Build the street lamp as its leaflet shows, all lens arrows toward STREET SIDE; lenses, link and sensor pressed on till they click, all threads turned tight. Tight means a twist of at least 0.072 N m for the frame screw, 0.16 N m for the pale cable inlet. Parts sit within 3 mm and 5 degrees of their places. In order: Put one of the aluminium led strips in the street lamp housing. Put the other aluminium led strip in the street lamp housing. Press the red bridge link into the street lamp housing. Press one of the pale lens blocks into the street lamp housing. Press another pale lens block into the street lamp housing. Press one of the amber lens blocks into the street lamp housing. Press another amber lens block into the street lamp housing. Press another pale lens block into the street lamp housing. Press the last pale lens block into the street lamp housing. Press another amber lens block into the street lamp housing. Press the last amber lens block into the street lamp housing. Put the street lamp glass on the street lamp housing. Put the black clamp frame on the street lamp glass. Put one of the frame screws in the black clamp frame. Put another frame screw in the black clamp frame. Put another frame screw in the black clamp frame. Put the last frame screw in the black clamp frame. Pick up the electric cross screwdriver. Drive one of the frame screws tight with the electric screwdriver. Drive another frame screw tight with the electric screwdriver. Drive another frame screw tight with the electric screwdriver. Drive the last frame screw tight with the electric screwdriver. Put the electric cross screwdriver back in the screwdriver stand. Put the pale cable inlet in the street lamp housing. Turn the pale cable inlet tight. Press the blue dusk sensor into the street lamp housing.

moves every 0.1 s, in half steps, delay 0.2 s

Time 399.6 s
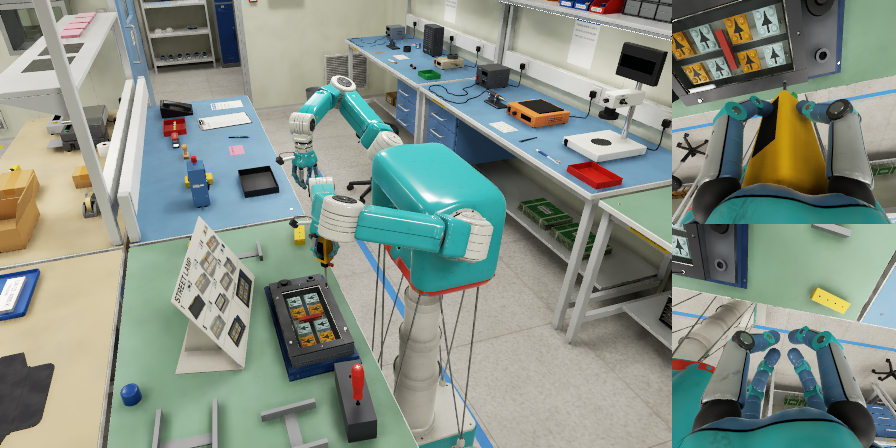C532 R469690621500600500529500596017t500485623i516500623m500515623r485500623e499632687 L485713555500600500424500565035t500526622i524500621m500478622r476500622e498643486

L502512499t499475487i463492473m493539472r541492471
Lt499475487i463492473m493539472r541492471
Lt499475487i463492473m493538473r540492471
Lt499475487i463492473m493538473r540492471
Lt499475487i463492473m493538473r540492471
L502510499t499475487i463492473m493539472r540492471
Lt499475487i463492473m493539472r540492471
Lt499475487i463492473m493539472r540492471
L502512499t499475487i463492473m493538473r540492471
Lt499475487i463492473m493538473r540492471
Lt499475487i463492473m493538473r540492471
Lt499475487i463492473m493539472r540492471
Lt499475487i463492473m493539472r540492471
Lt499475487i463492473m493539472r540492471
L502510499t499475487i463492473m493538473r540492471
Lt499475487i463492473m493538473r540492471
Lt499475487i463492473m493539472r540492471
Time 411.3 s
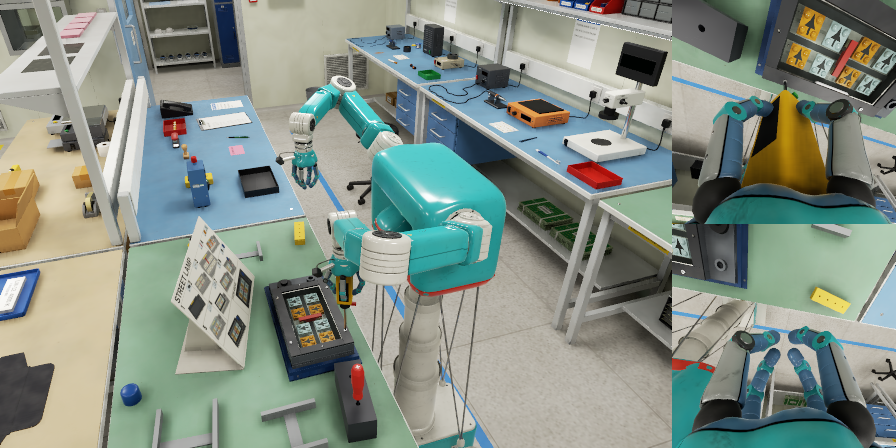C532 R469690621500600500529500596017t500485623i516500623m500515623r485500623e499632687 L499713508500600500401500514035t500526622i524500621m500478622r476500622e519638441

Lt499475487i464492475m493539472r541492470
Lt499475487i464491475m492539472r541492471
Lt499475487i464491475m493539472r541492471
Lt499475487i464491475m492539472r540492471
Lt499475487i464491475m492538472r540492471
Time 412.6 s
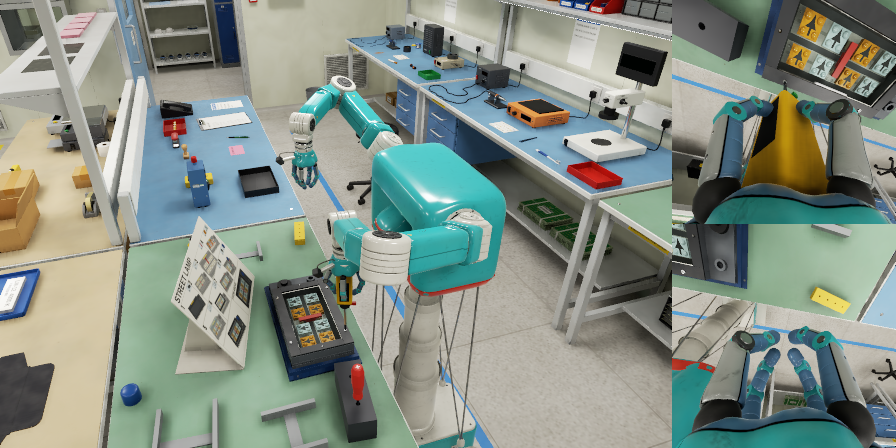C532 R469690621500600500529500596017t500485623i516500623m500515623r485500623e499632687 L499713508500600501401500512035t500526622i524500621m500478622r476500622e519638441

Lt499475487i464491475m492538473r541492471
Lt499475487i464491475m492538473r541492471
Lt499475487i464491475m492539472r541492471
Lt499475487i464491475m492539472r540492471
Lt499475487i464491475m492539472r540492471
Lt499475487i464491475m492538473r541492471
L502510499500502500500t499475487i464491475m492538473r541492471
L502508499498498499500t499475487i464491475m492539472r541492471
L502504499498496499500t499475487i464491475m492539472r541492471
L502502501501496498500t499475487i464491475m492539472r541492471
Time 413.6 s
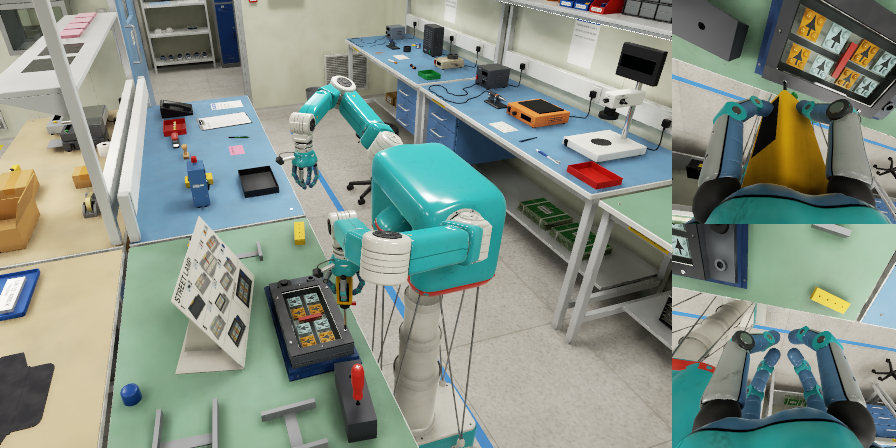C532 R469690621500600500529500596017t500485623i516500623m500515623r485500623e499632687 L499713508500600501401499511035t500526622i524500621m500478622r476500622e519638441

L502498501500498500500t499475487i464491475m492539472r541492470
L502494499t499475487i464491476m492539472r541492470
L502490501t499475487i464491475m492539471r541492470
L500484500500500500500t499475487i464491475m493540470r541492470
L500482500t499475487i464491475m493540469r542492469
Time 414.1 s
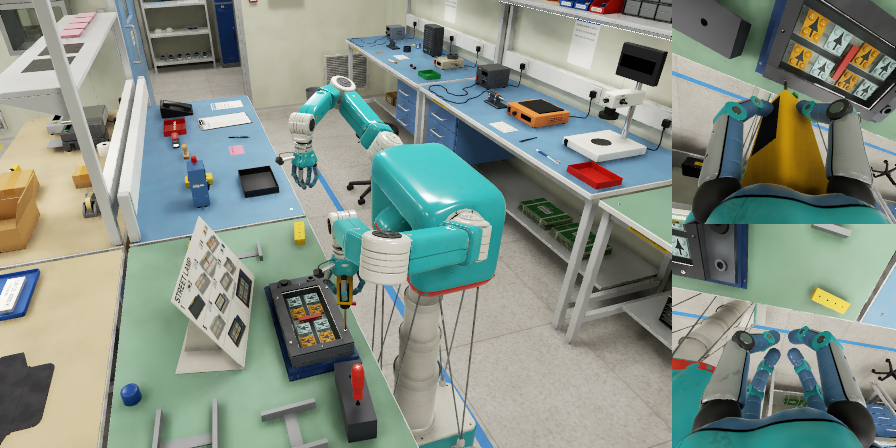C532 R469690621500600500529500596017t500485623i516500623m500515623r485500623e499632687 L499713508500600500400500508035t500526622i524500622m500478622r476500622e519638441

L502484501t499475487i464491475m493540470r542492469
L502488501t499475487i464491475m493540470r541492469
Lt499475487i464491475m493540471r541492470
Lt499475487i464491475m493540470r541492470
Lt499475487i464491475m493540470r541492469
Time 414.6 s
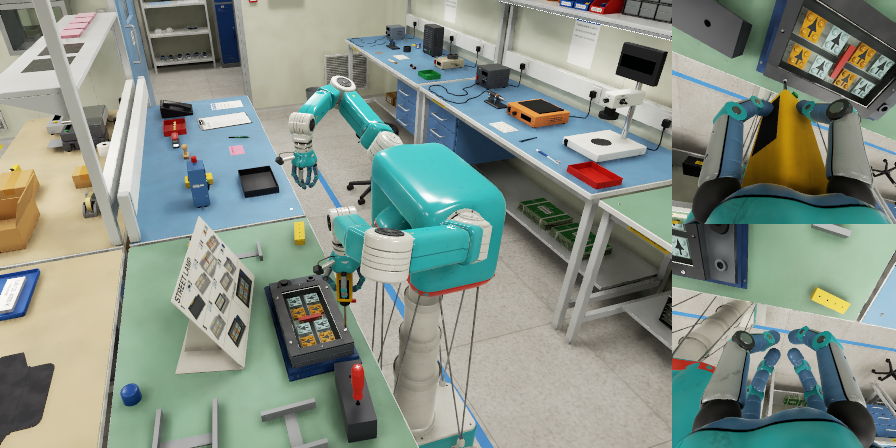C532 R469690621500600500529500596017t500485623i516500623m500515623r485500623e499632687 L499710508500600500400500508035t500526622i524500622m500478622r476500622e520636441

Lt499475487i464491475m493540470r541492469
L502494501t499475487i464491475m493540470r541492469
L502488501t499475487i464491475m493540470r541492469
L501480490500498500500t499475487i464491475m493540470r541492469
L500470473500496500500t499475487i464491475m493540470r541492469
L499468446500490500500t499475487i464491475m493540470r541492469
L497474418500486500500t499475487i464491475m493540470r541492469
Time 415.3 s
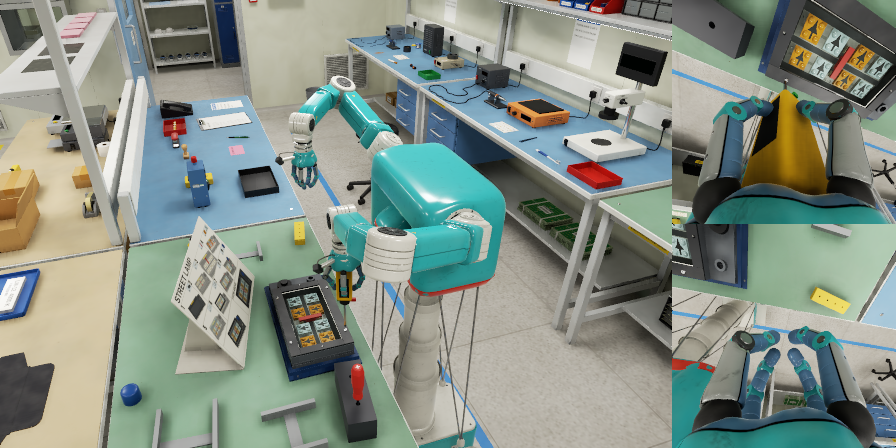C532 R469690621500600500529500596017t500485623i516500623m500515623r485500623e499632687 L499708506500600500400500507035t500526622i524500622m500478622r476500622e521635440

L499482398498482499500t499475487i464491475m493540470r541492469
L500484392498480499500t499475487i464491475m493540470r541492469e587500446
L506482393498482499500t499475487i464491475m493540470r541492469e591500452
L517482401500482500500t499475487i464491475m493540470r541492469e591504460
L522492419500484500500t499475487i464491475m493540470r541492469e577506471
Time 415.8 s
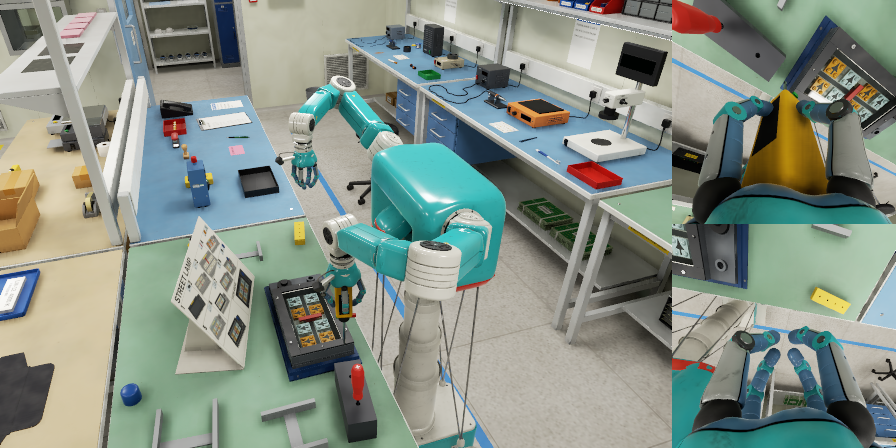C532 R469690621500600500529500596017t500485623i516500623m500515623r485500623e499632687 L498703485500600500400500494035t500526622i524500622m500478622r476500622e539635427

L518504445498490501500t499475487i464491475m493540470r541492469
L511508470498496501500t499475487i464491475m493540470r541492469
Lt499475487i464491475m493540470r541492469
Lt499475487i464491475m493540470r541492469
Lt499475487i464491475m493540470r541492469
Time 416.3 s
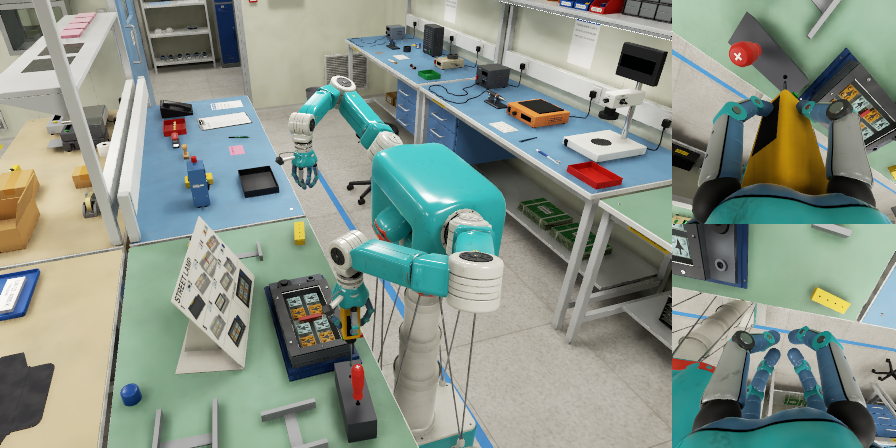C532 R469690621500600500529500596017t500485623i516500623m500515623r485500623e499632687 L502703465500600500401500483035t500526622i524500622m500478622r476500622e556636420

Lt499475487i464491475m493540470r541492469
Lt499475487i464491475m493540470r541492469
L500500500t499475487i464491475m493540470r541492469
L502520501500498500500t499475487i464491475m493540470r541492469
L502540501t499475487i464491475m493540470r541492470
L504540501t499475487i464491475m493540470r541492470
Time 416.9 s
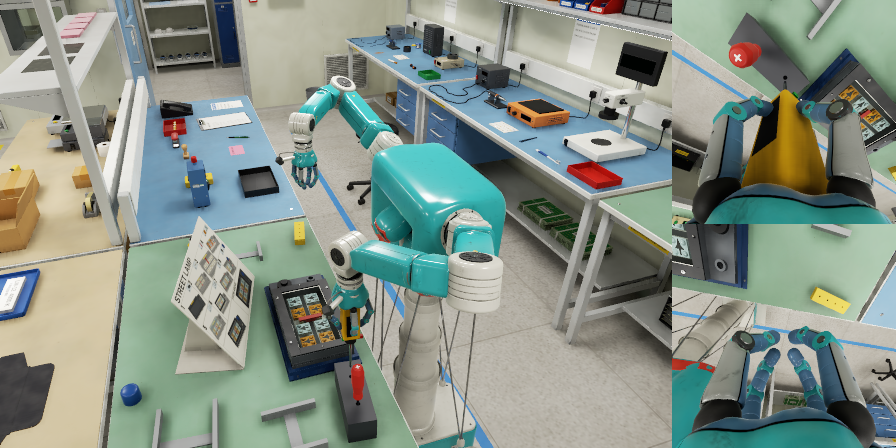C532 R469690621500600500529500596017t500485623i516500623m500515623r485500623e499632687 L502704466500600499401500483035t500526622i524500622m500478622r476500622e556637420

L501530502t499475487i464491475m493540470r541492469
L501528502t499475487i464491475m493540470r541492469
L502536501t499475487i464491475m493540470r541492469
L502548499t499475487i464491475m493540470r541492470
L502554501t499475487i464491475m493540470r541492470
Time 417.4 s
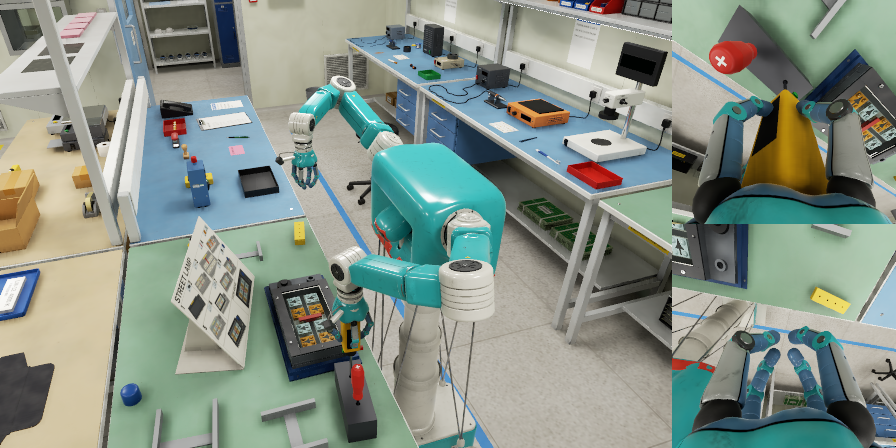C532 R469690621500600500529500596017t500485623i516500623m500515623r485500623e499632687 L502715466500600499402500482035t500526622i524500622m500478622r476500622e554641419

L502550501t499475487i464491475m493540470r541492470e484520499
L502538501t499475487i464491475m493540470r541492469e485514502
L502518501500500500500t499475487i464491475m493540470r541492469e491508502
Lt499475487i464491475m493540470r541492470e501502498
Lt499475487i464491475m493540470r541492470
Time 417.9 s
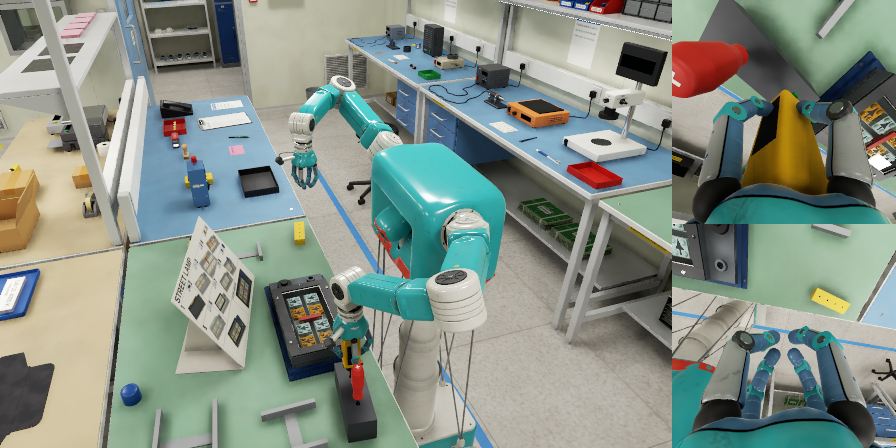C532 R469690621500600500529500596017t500485623i516500623m500515623r485500623e499632687 L502727466500600499402500482035t500526622i524500622m500478622r476500622e550646419

Lt499475487i464491475m493540470r541492470
Lt499475487i464491475m493540470r541492469
Lt499475487i464491475m493540470r541492469
L502498501t499487495i478497490m497524488r525497488
Lt500501500i499500500m500501500r501500500
Lt500502500i501500500m500499500r499500500
Lt500502500i502500500m500498500r498500500
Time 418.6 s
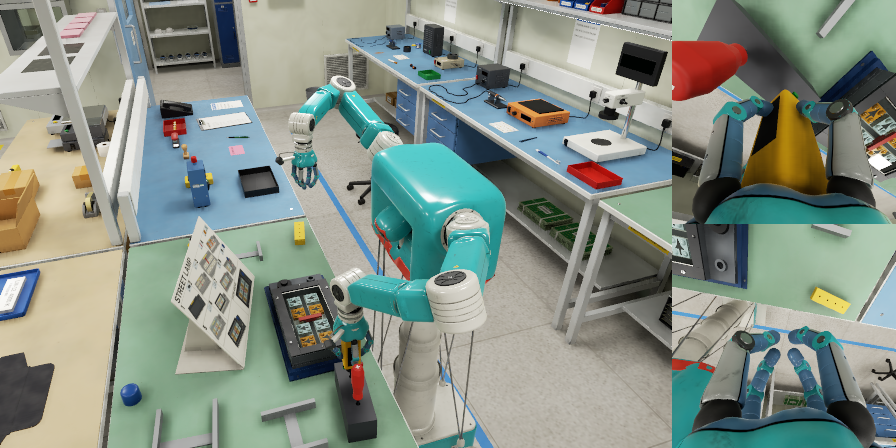C532 R469690621500600500529500596017t500485623i516500623m500515623r485500623e499632687 L502728466500600500402500482036t500527622i525500622m500477622r475500622e549647419

Lt500503500i503500500m500497500r497500500
Lt500508500i508500500m500489500r492500500
Lt500508501i509500500m500488500r491500500
Lt500504501m500491500
hold
Lt500500501
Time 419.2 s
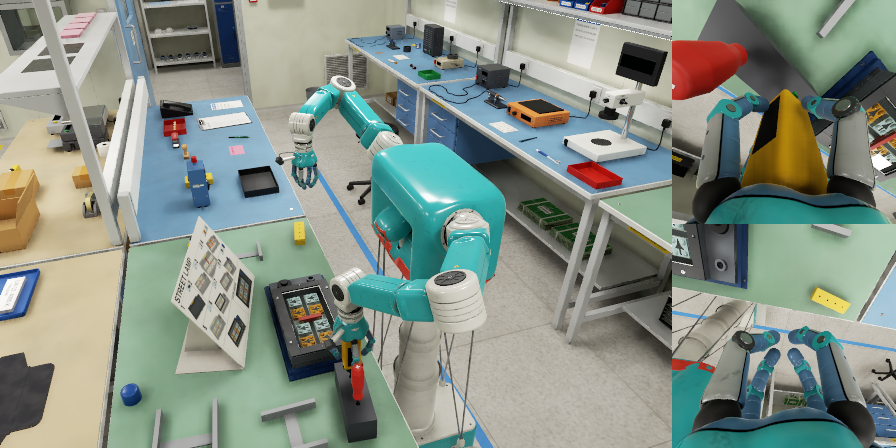C532 R469690621500600500529500596017t500485623i516500623m500515623r485500623e499632687 L502728466500600499402500482054t500535622i532500623m500468623r468500623e549647419

hold
Lt500501500
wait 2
L500482500
L500464500i500500501
L500442500
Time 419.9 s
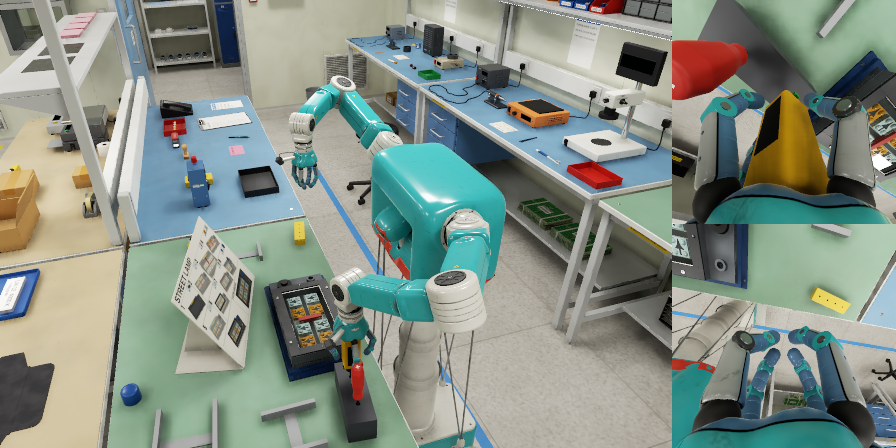C532 R469690621500600500529500596017t500485623i516500623m500515623r485500623e499632687 L502728466500600499402500482060t500537623i536500623m500464623r464500623e549647419

L502426501
L500412500
L501412496t500495500i495500500m500504501r503500501
L507432477500494500500i494500500r504500501
L515456450500486500500t500495500m500505500
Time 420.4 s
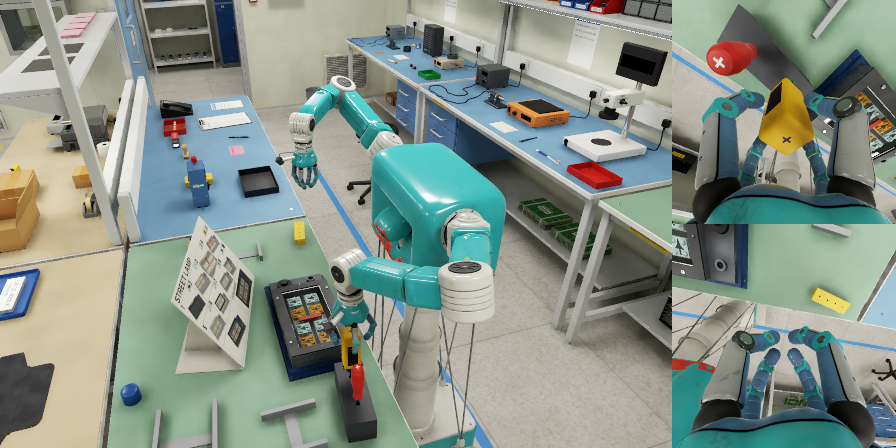C532 R469690621500600500529500596017t500485623i516500623m500515623r485500623e499632687 L502712466500600499402500482060t500537623i536500623m500464623r464500623e554640419

L524476417501478498500t500495500i495500500m500505500r505500500
L531488392501472498500t500497499i496500499m500505499r504500499
L537494382500470500500t500492497i488500496m500513496r512500496
L537494380500468500500t500497499i496500499m500504499r504500499
L535492381498468499500t500493498i490500497m500510497r510500497
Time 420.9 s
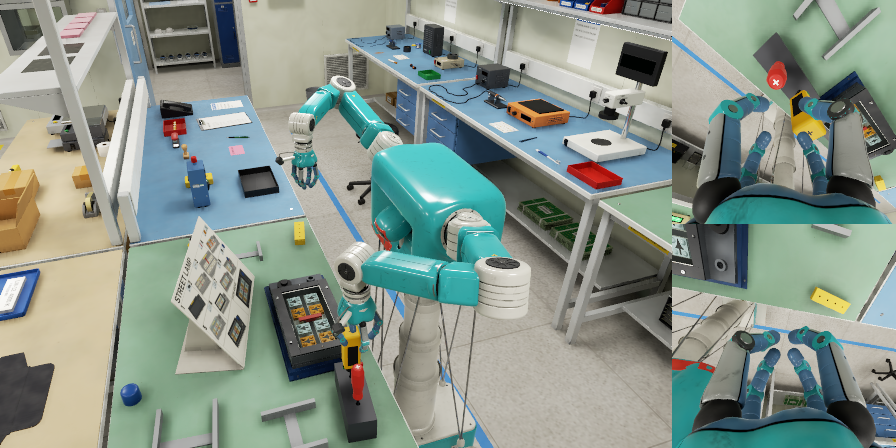C532 R469690621500600500529500596017t500485623i516500623m500515623r485500623e499632687 L507702449501600500405501468047t500530623i530500623m500470623r469500623e571638417

L535492381498468499500t500503502i505500502m500495502r497500502
L535492381498468499500r496500502
L535494379500468500500
L535494379499468502500
L535496381498470501500
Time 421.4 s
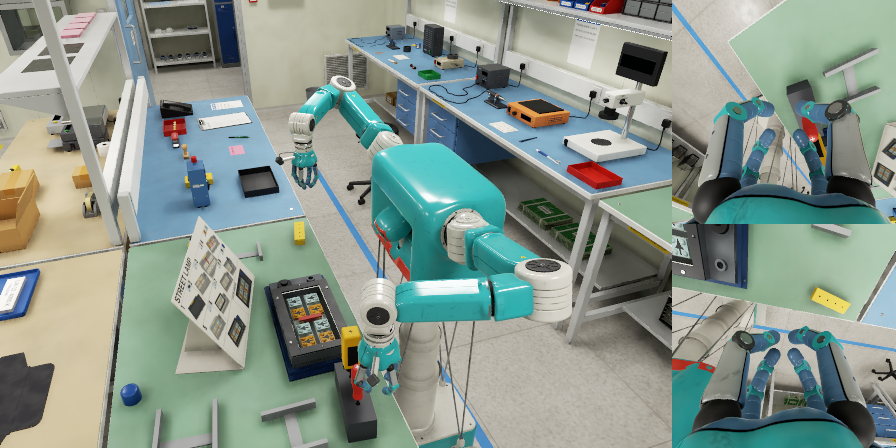C532 R469690621500600500529500596017t500485623i516500623m500515623r485500623e499632687 L516700417501600501419501441039t500527623i525500622m500475622r474500622e588640418

L534508383498468499500
L533526387498466499500
L530552398498466499500
L528572410498466499500e464512489
L525586420498468499500
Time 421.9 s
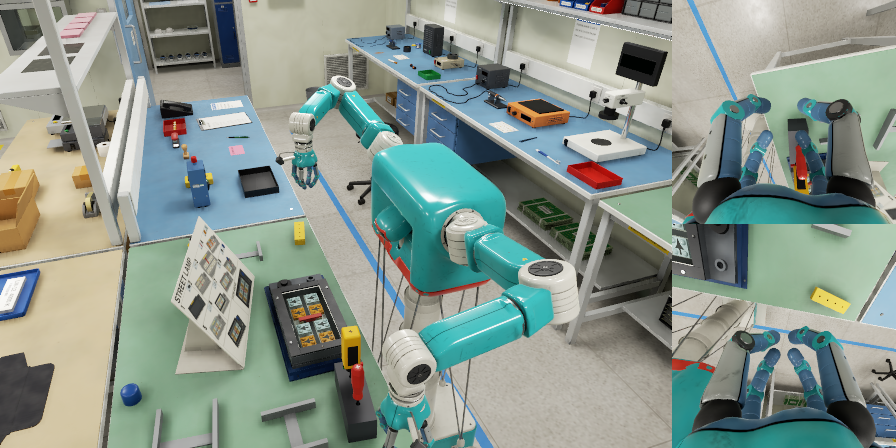C532 R469690621500600500529500596017t500485623i516500623m500515623r485500623e499632687 L525702385500600501440501420044t500529623i528500623m500472623r471500623e589642418

L522590423498468501500
L525594428498468499500
L522588433498472499500
L518570447498478499500
L511550462498484501500
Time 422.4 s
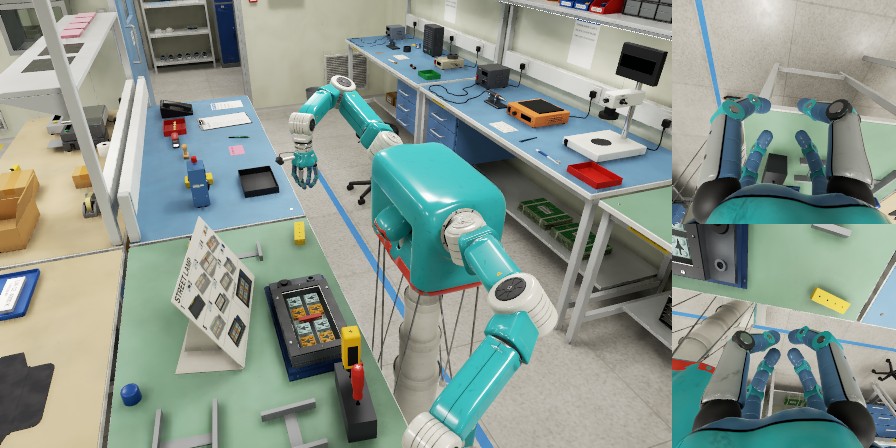C532 R469690621500600500529500596017t500485623i516500623m500515623r485500623e499632687 L531725363500600501467501406044t500529623i528500623m500472623r471500623e576649414

L506524479498490501500
hold
L502498501
hold
hold
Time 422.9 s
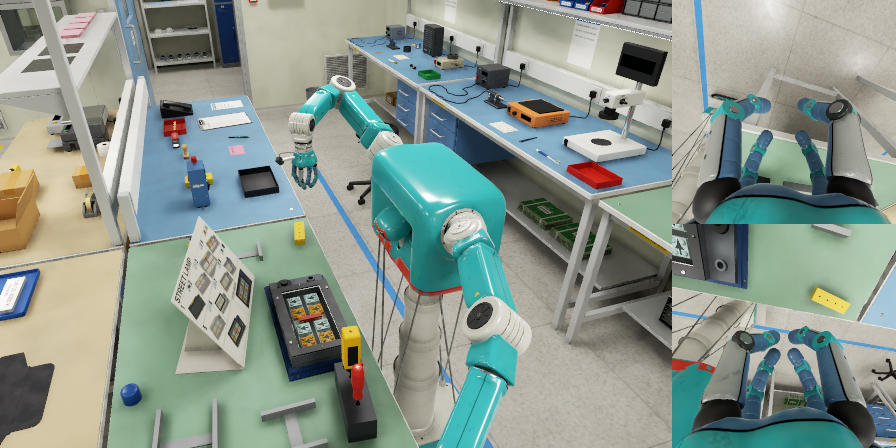C532 R469690621500600500529500596017t500485623i516500623m500515623r485500623e499632687 L534737354500600500480500402044t500529623i528500623m500472623r471500623e568659413

B500500497
L500496500 B500500492
B501500485
B501500478
L499498502 B501499472
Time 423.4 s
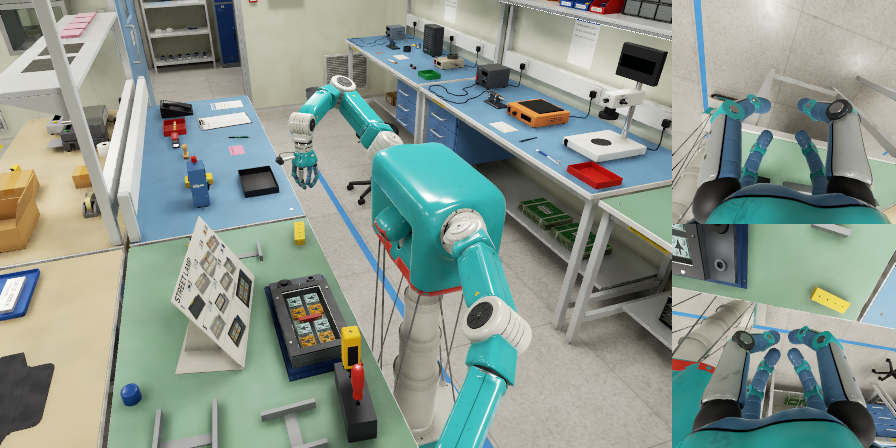C532 R469690621500600500530500595017t500485623i516500623m500515623r485500623e500632687 L533738354500600500479500402044t500529623i528500623m500472623r471500623e567659413

B501498467
R501498502 B501497462
B502497457
L500498500 B502496452
B502494448
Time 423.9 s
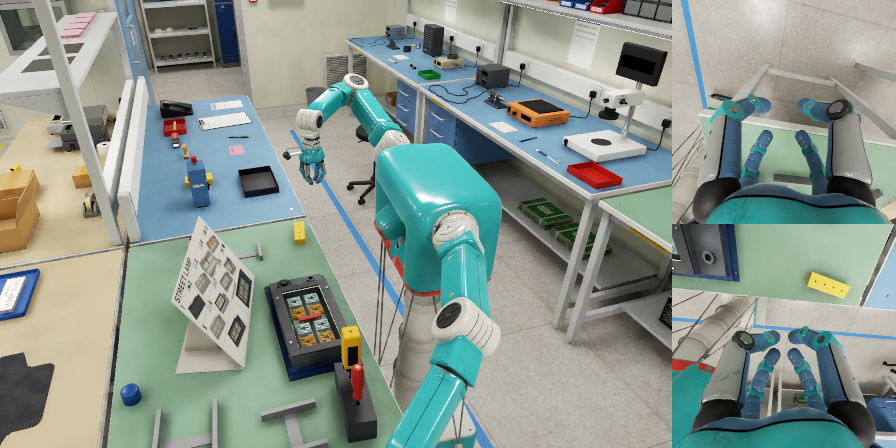C532 R476690630500600500540500592017t500485623i516500623m500515623r485500623e513632692 L511737358500600500469500405044t500529623i528500623m500472623r471500623e551659413

B503493443
L498496502 B503492440
B503491438
R502498500 B503489433
B504487429
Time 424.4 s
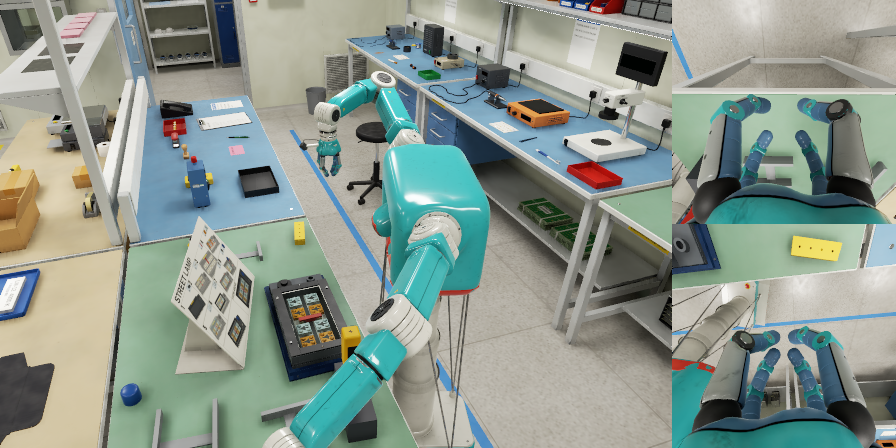C532 R490690645500600500557500582017t500485623i516500623m500515623r485500623e539632698 L470737371500600500451500413044t500529623i528500623m500472623r471500623e520659416

L500498500 B505485427
B506483423
B506481423
L501498502 B507479425
B507477426
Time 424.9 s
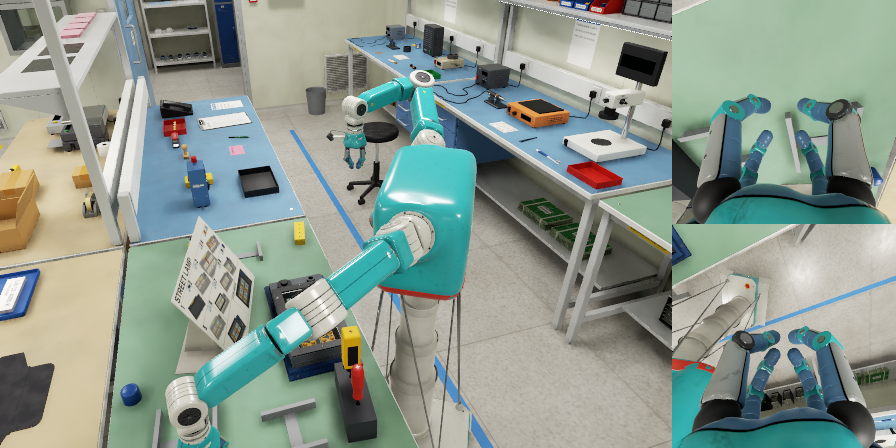C532 R515690659500600500577500563017t500485623i516500623m500515623r485500623e576632697 L420737401500600500429500430044t500529623i528500623m500472623r471500623e481659431

R501498502 B507475426
B507473427
B506471430
B505469432
B505466432
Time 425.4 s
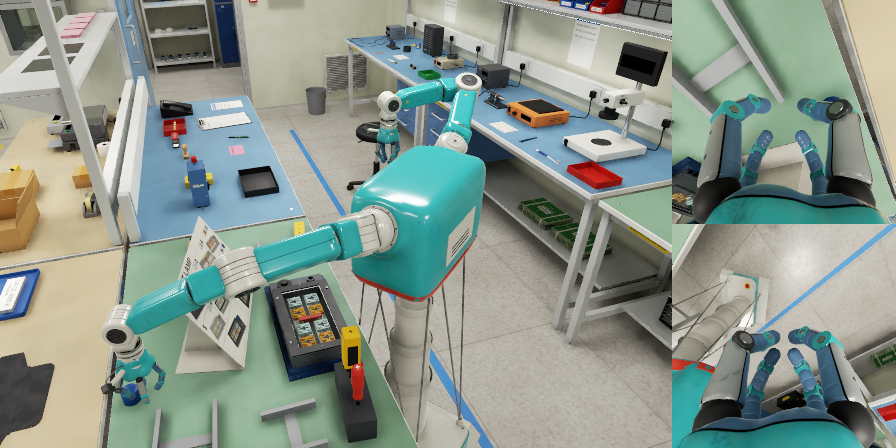C532 R545690667500600500594500535017t500485623i516500623m500515623r485500623e616632683 L372737455500600500410500457044t500529623i528500623m500472623r471500623e440659463

B505464435
B504462437
B504460436
B504458439
B503456443
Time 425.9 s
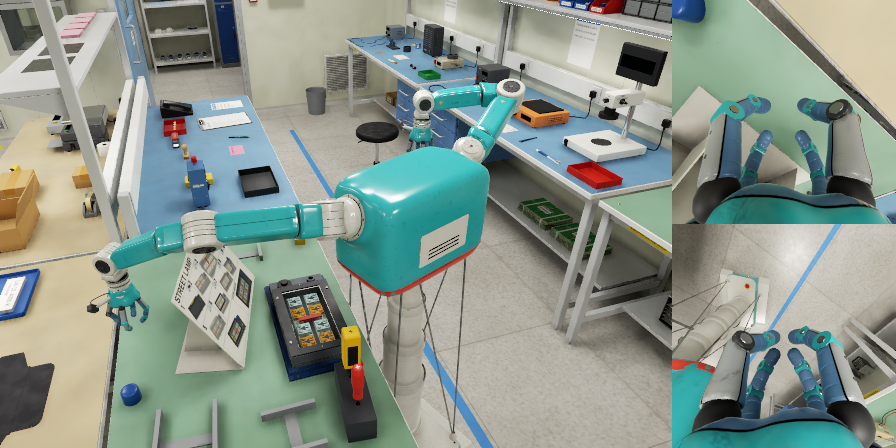C532 R572690667500600500600500508017t500485623i516500623m500515623r485500623e647632660 L346737511500600500401500483044t500529623i528500623m500472623r471500623e411659504

B502454445
B502451449
R500498500 L502498496 B501449453
B501447456
B501445461
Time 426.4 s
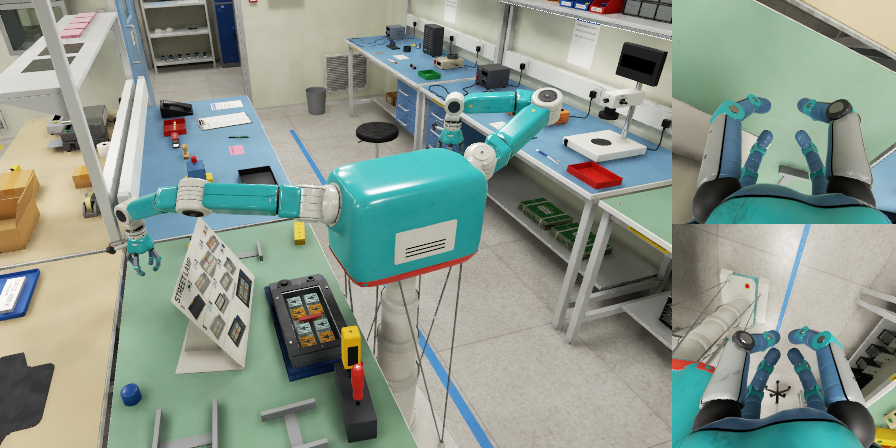C532 R599690659500600500597500477017t500485623i516500623m500515623r485500623e666632633 L337737579500600500401500514044t500529623i528500623m500472623r471500623e397659548

B500444466
B500442471
B500441469
B501440464
L499496496500500500500 B503439457
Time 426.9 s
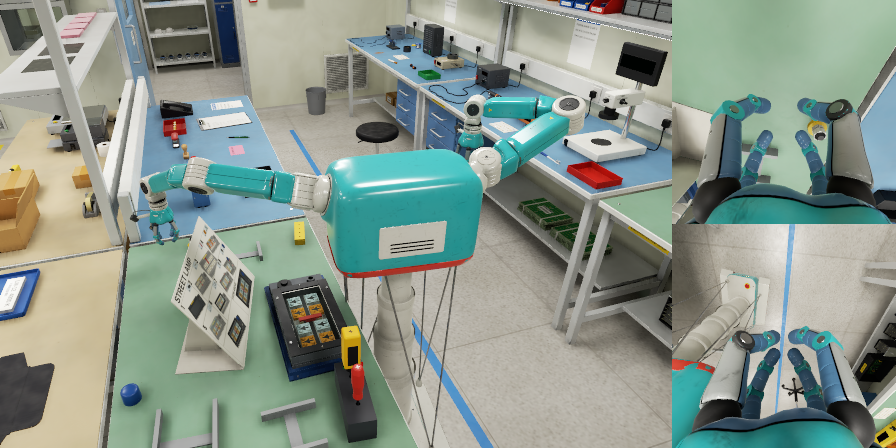C532 R613690651500600500591500459017t500485623i516500623m500515623r485500623e675632612 L341738619500600500405500532044t500529623i528500623m500472623r471500623e395659578

B505439457
B507438479
L496498496 B508439502
R494494494 L492498488 B507438512
R498494494
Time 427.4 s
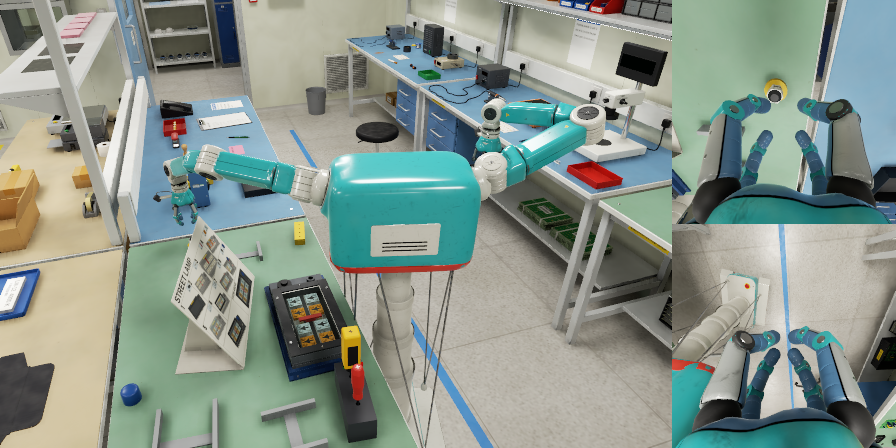C532 R626690641499600500584501446017t500485623i516500623m500515623r485500623e680632593 L352737651500600500411500546044t500529623i528500623m500472623r471500623e398659601

L502494496
hold
hold
hold
hold
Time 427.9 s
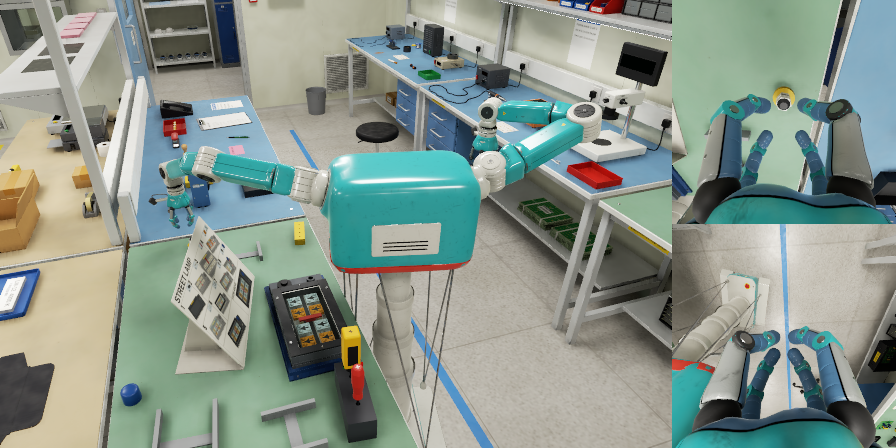C532 R623690643500600500586500449017t500485623i516500623m500515623r485500623e679632598 L348737644500600500410500543044t500529623i528500623m500472623r471500623e397659596

hold
hold
hold
hold
L512512492 B500500500
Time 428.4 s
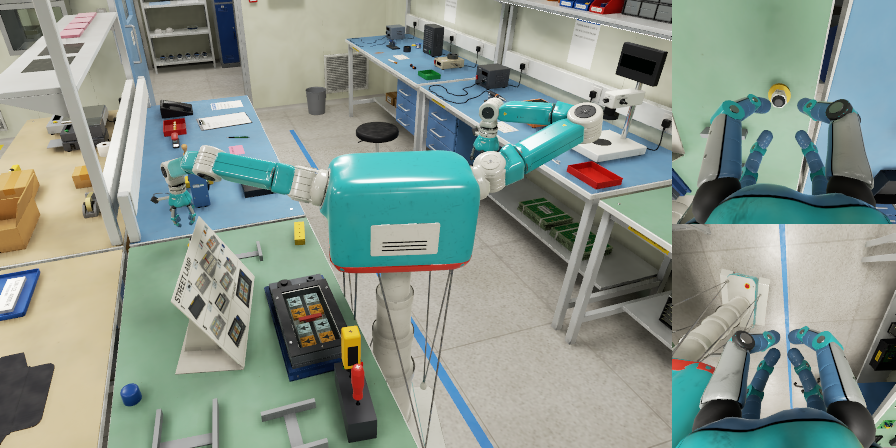C532 R624690642500600500585500448017t500485623i516500623m500515623r485500623e680632596 L349737646500600500410500544044t500529623i528500623m500472623r471500623e397659598

L522528485500502500500
L526536489
R496498502500498500500 L498528466500496502500
R494498512 L500524484
R498498504 L500506496
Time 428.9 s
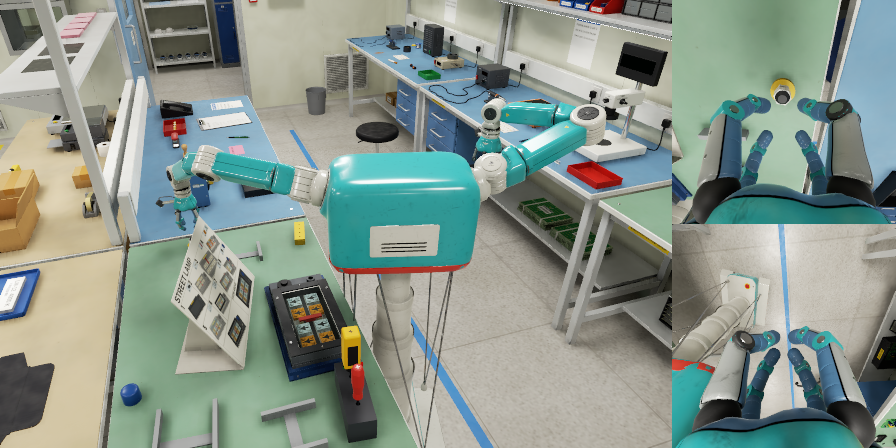C532 R625689640500600500585501447017t500485623i516500623m500515623r485500623e680632594 L353742645500600500411500546044t500529623i528500623m500472623r471500623e396658596

R504496492 L504496502
R506496488 L504494502
L502498506500502500500
R500500500
L502498504
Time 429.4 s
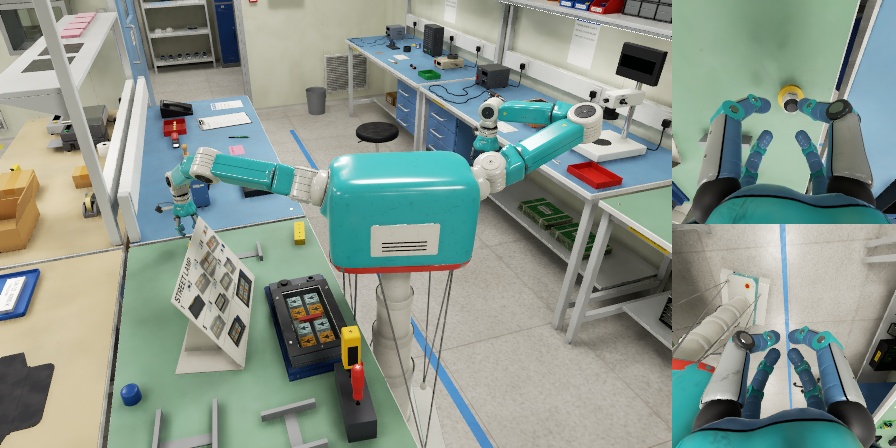C532 R624689642499600500585500448017t500485623i516500623m500515623r485500623e679632596 L353745642500600500410500544044t500529623i528500623m500472623r471500623e396659595

R502498496
R502496496500502500500
L500496500
L502496502
R500498498
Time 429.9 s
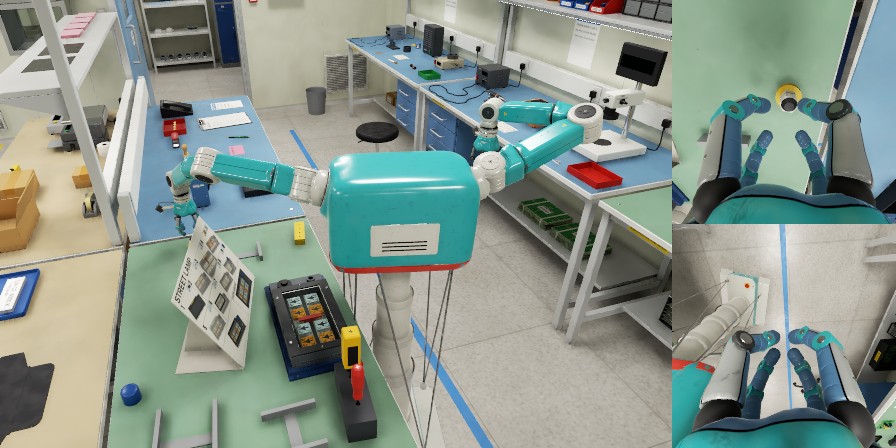C532 R624689642500600500585500448017t500485623i516500623m500515623r485500623e679632596 L353745643500600500411500545044t500529623i528500623m500472623r471500623e396659595

hold
hold
hold
L500516504500494500500
L498536508500488502500
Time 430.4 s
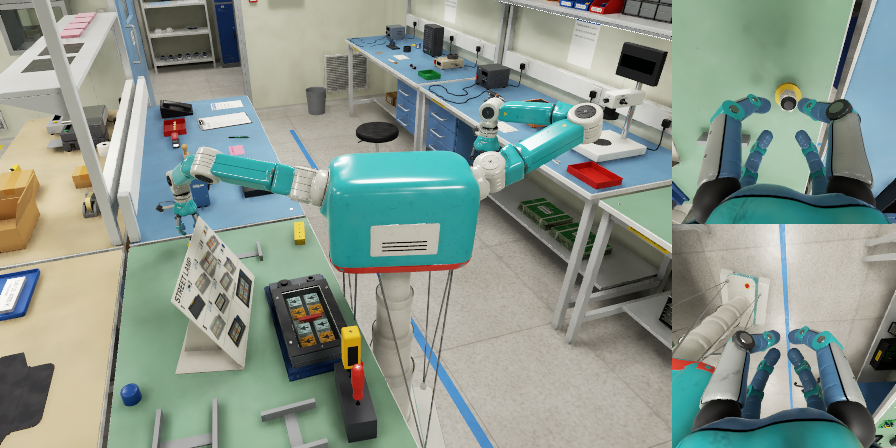C532 R624689642500600500585500448017t500485623i516500623m500515623r485500623e679632596 L353745644500600500411500545044t500529623i528500623m500472623r471500623e396659595

L498548506500490502500
L498546504500494500500
L500538500
L500528498
L500514498
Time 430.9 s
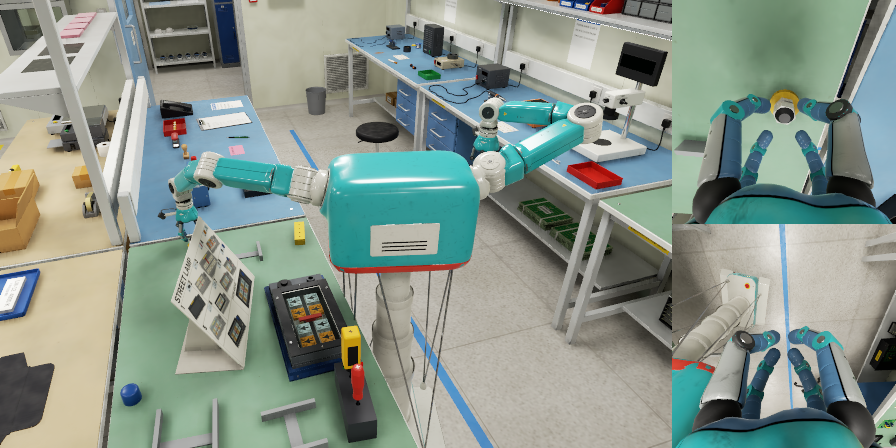C532 R624689642500600500585500448017t500485623i516500623m500515623r485500623e679632596 L353754645500600500408500539044t500529623i528500623m500472623r471500623e397666600

hold
hold
Lt500495500i496500500m500504500r505500500
Lt500488500i488500500m500512500r512500500
Lt500487500i488500500m500512500r513500500
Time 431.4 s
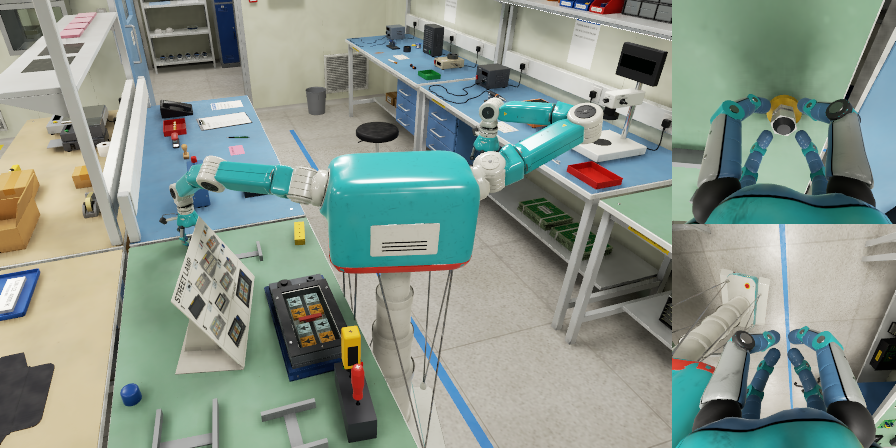C532 R624689642500600500585500448017t500485623i516500623m500515623r485500623e679632596 L353758645500600500408500539044t500529623i528500623m500472623r471500623e398669601

Lt500497499i497500499m500503499r504500499
Lt500493496i489500495m500511495r511500495
Lt500487493i483500490m500520489r518500490
Lt500487494i484500492m500518491r516500492
Li487500494m500517492
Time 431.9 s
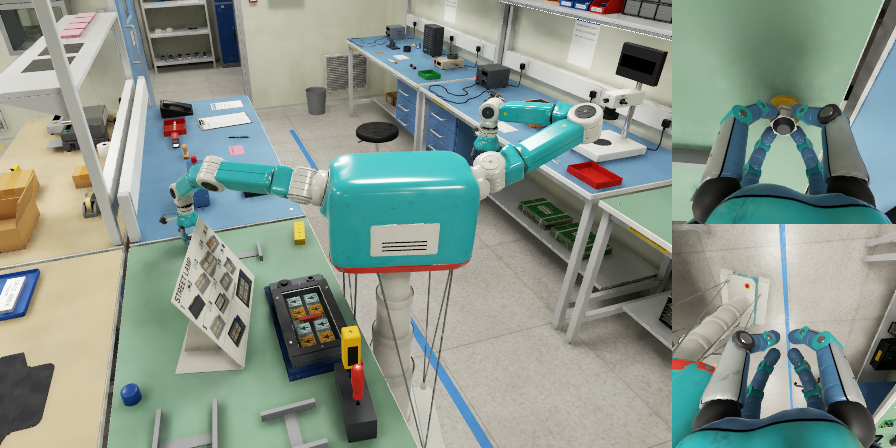C532 R624689642500600500585500448017t500485623i516500623m500515623r485500623e679632596 L353758645500600500408500539026t500519623i518500622m500480623r481500623e398669601

Lt500489495
Li487500494
Lt500488495m500517492
Lt500488494i486500493m500518491r516500492
Li485500493
Lt500487494m500519491r517500492
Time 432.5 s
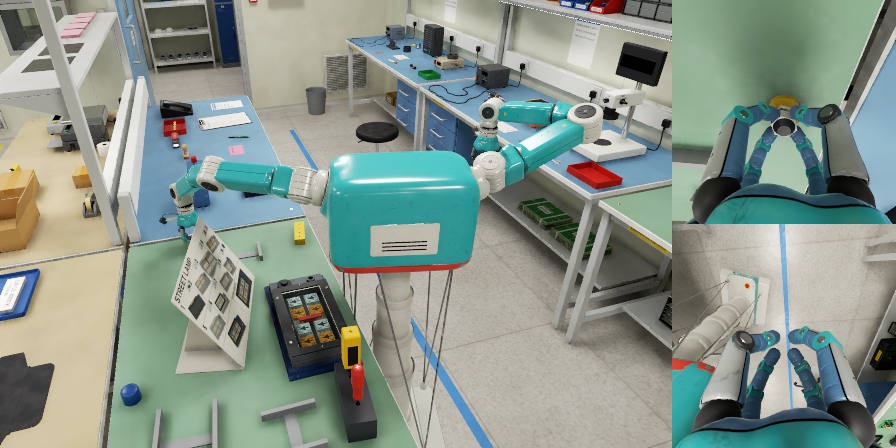C532 R624689642500600500585500448017t500485623i516500623m500515623r485500623e679632596 L353758645500600500408500539024t500518622i516500621m500481622r482500622e398669601

Li485500492r517500491
Lt500487493i484500491m500520490r518500491
L500492498t500486493r519500490
L500488498i483500491m500521489
L500482500r520500490
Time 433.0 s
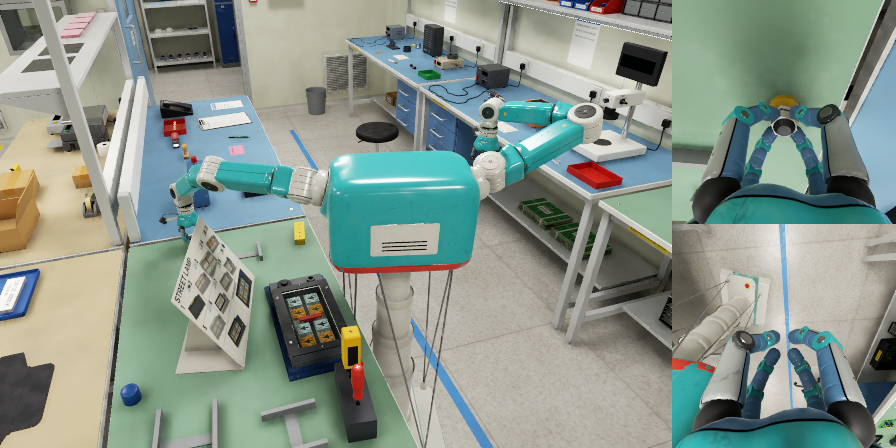C532 R624689642500600500585500448017t500485623i516500623m500515623r485500623e679632596 L353758645500600500408500539023t500518623i516500621m500481622r482500622e398669601

L502476500
L500470500t500485492i482500490m500522488r521500489
L500466498
L510452500i481500489m500523488r521500488
L520434499t500484492
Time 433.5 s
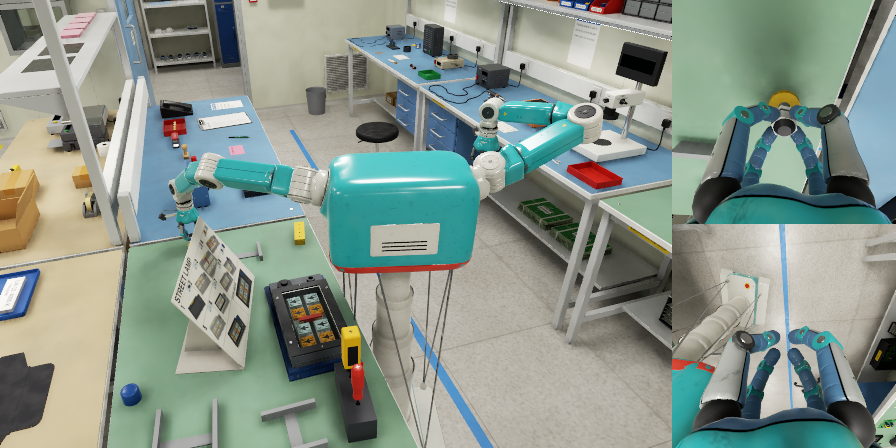C532 R624689642500600500585500448017t500485623i516500623m500515623r485500623e679632596 L353753645500600500408500539023t500518622i515500621m500481622r482500622e397665600

L542420501500504500500
L566418504500506500500
L592444507500506498500
L610474507500506498500
L618490508500506498500
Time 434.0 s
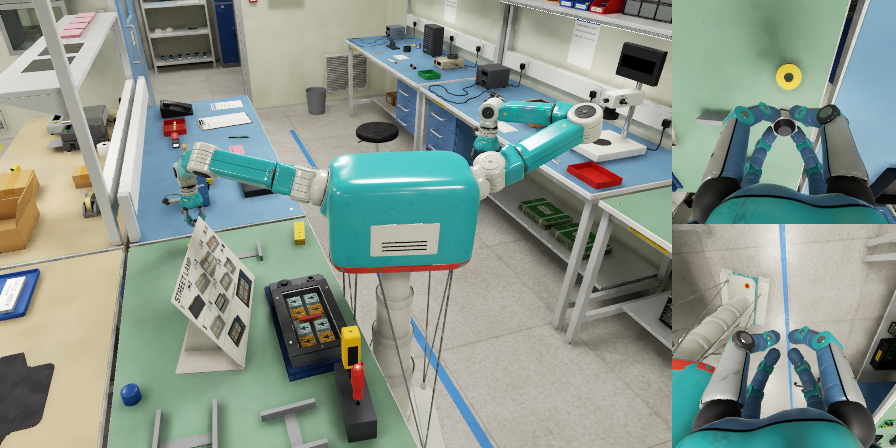C532 R624689642500600500585500448017t500485623i516500623m500515623r485500623e679632596 L362737646499600500409499541023t500517623i515500621m500481622r482500622e396651590

L620496508500506500500
L622498508500506498500
L620498508500506498500
L618498510500506498500m499523487r522500488e505492522
L620498510500506500500
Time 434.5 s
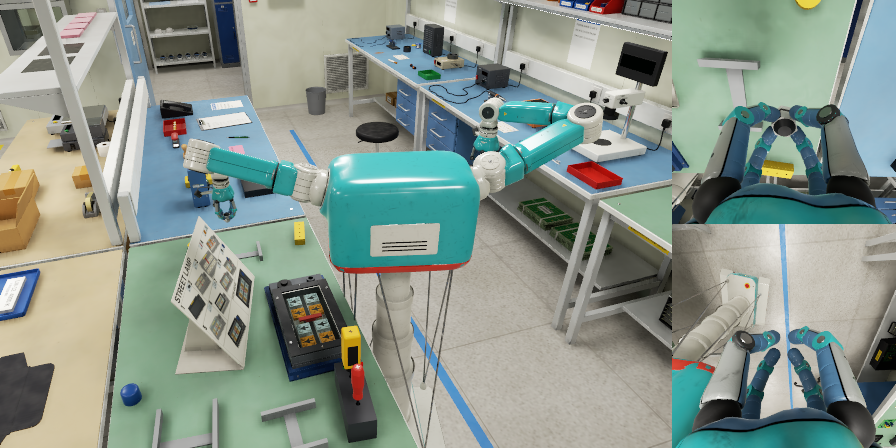C532 R624689642500600500585500448017t500485623i516500623m500515623r485500623e679632596 L392733648499600500411499546023t500517623i515500621m500481622r482500622e396646584

L620498508500506500500m499523487
L620498506500506498500m499523487
L618498508500506498500t500484491m499523487
L620498508500506498500m498523487
L618498508500506500500m498523487e530502577
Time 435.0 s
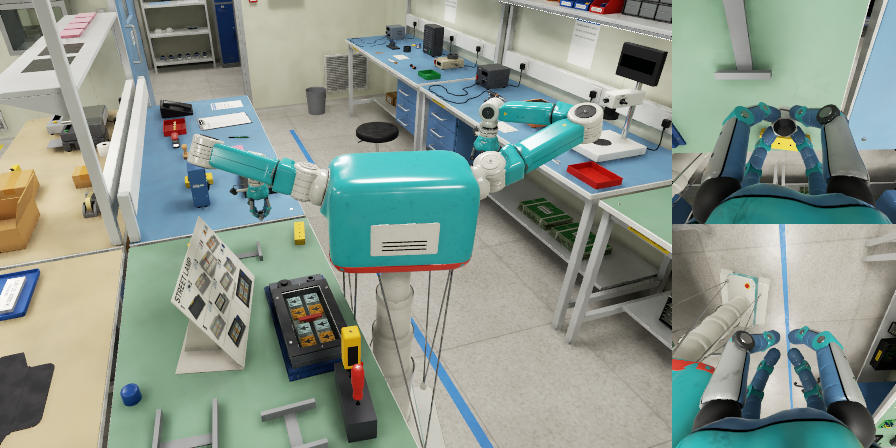C532 R624690642500600500585500447017t500485623i516500623m500515623r485500623e679632596 L424733650499600501414499551023t500517623i515500621m500481622r482500622e397645592

L618498510500506500500m498523487
L620496510500506498500m498523487
L620498508500506498500m498523487
L614498506500506500500m498523487e561508586
L606498505500506500500m498523487e568504580
